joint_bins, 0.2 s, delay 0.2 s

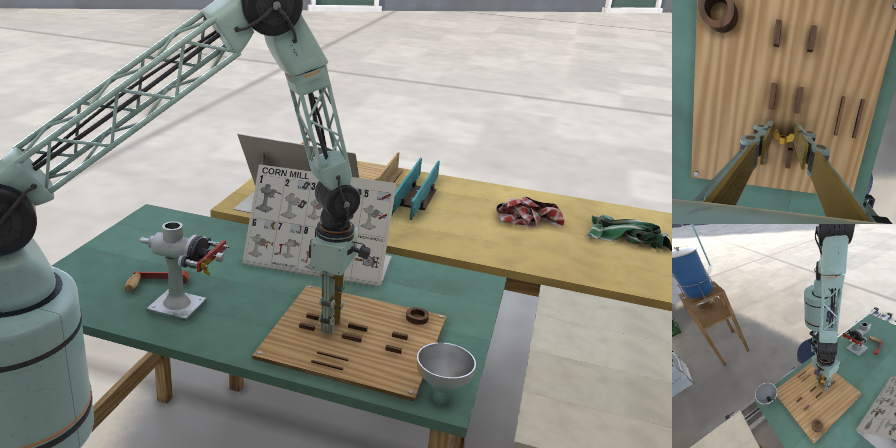R joints 47 51 113 0 16 43, 514 -520 33, 0 0 -100, -100 -1 0, 39. Torso joints 219. Base. Camera -891 -975 1010, 86 28 -43, 33 -94 5

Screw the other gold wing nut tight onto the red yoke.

128 125 128 128 130 128 43 128 128 128 128
